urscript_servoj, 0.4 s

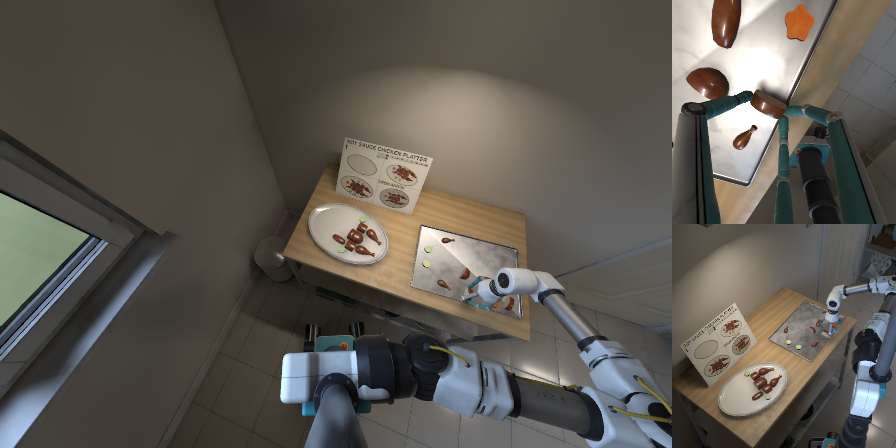R joints 57 116 -84 111 -85 62 21, 230 -563 40, 0 0 -100, -90 44 0, 37, tips 0 -59 201, 7 4 200, -8 4 200. Torso joints 378. Base. Camera 59 -15 1036, 49 -1 -87, -4 -100 -1
servoj([0.9996, 2.0277, -1.4578, 1.9400, -1.4799, 1.0825, 0.3582])
rq_move(200)
set_thumb([0.000, -0.059, 0.201])
set_index([0.007, 0.004, 0.200])
set_middle([-0.008, 0.004, 0.200])
set_torso([0.378])
set_base([0.000, 0.000, 0.0000])

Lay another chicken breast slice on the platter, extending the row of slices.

servoj([1.0327, 2.0502, -1.4336, 1.9524, -1.4676, 1.1377, 0.3512])
rq_move(222)
set_thumb([0.000, -0.050, 0.201])
set_index([0.005, -0.002, 0.198])
set_middle([-0.006, -0.002, 0.198])
set_torso([0.380])
set_base([0.000, 0.000, 0.0001])
